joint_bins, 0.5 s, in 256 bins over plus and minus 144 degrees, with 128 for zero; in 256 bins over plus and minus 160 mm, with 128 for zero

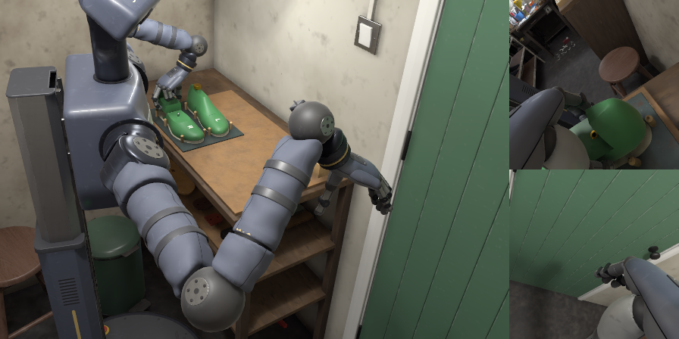R joints 58 76 -19 119 -101 98 -147, 448 -376 321, 0 0 -100, 100 0 0, 96, tips 15 -12 123, 21 106 124, 4 106 125, -13 107 122, -28 104 102. L joints 51 100 -72 98 103 -104 -163, 230 567 72, 0 3 -100, 95 32 1, 53, tips 15 -13 125, 24 -81 125, 6 -82 125, -10 -43 56, -22 -42 51. Torso joints 713. Base. Camera 42 -1061 925, 25 78 -57, 96 -27 5

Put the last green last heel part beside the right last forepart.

128 128 128 128 128 128 128 255 128 128 128 128 128 128 128 128 128 128 128 128 128 128 128 127 127 126 127 127 131 128 103 128 128 128 128 128 128 128 128 128 128 128 128 128 128 128 128 128 128 128
